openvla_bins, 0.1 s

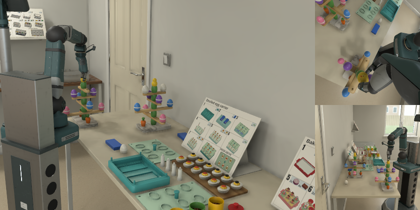R -461 -175 2199, -20 61 77, 22 79 -57, 20, tips 15 22 125, 14 69 125, 7 45 63. Base. Camera 745, 3 -96 -27

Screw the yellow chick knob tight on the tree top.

128 128 128 128 132 129 13 128 128 128 128 128 128 128 128 128 128 128 128
